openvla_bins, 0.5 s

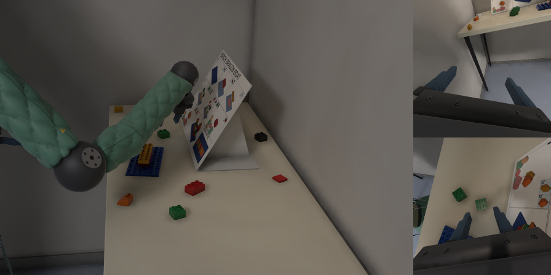R -127 -56 1678, -28 63 72, 85 -19 50, 50. L -645 -26 1767, 83 21 52, 21 75 -62, 110. Base. Camera 1471, 3 -92 -40

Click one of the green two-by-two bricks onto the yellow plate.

116 151 155 128 130 129 116 128 128 128 128 128 128 255 128 128 128
